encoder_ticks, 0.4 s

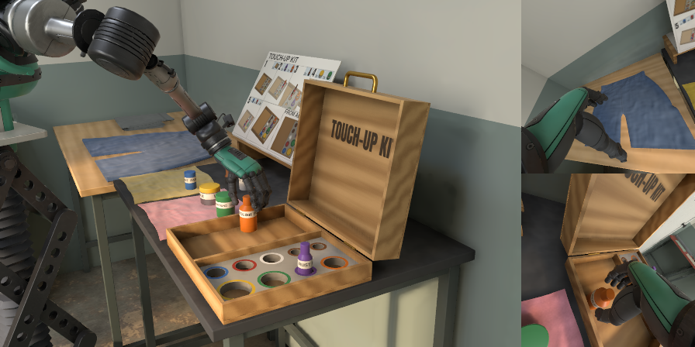R joints 31 86 -67 112 33 -72 121, 343 -497 79, 1 -1 -100, 28 -96 1, 52, tips 15 13 125, 21 79 125, 4 80 125, -12 81 122, -28 83 109. L joints 67 71 -48 116 -112 82 -141, 479 287 383, 0 0 -100, -100 1 0, 96, tips 15 12 123, 21 -106 124, 4 -106 125, -13 -107 122, -28 -104 102. Torso joints 386. Base. Camera -451 -1261 509, 70 64 -31, 66 -75 -3
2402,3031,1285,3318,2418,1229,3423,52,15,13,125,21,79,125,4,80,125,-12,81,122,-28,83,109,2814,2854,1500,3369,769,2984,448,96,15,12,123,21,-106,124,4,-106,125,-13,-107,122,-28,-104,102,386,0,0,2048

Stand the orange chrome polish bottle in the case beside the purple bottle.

2389,3008,1276,3292,2398,1248,3438,52,15,14,124,21,80,125,4,80,125,-12,81,122,-28,82,109,2814,2854,1500,3369,769,2984,448,96,15,12,123,21,-106,124,4,-106,125,-13,-107,122,-28,-104,102,386,0,0,2048
